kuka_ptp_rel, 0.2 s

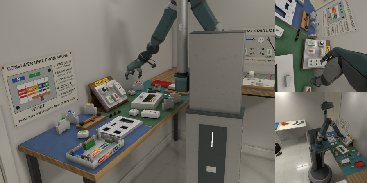R joints -91 21 127 -15 -44, 65 520 183, 41 28 -87, -56 83 0, 39, tips 15 9 124, 15 84 126, 6 44 74. Torso joints 689. Base. Camera -1315 -166 586, 86 41 -31, 41 -91 -6

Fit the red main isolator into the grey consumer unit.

PTP_REL {A1 0.07, A2 0.01, A3 0.00, A4 0.00, A5 -0.03}
SET_base({forward 56.2, left -0.3, turn_left -0.47})
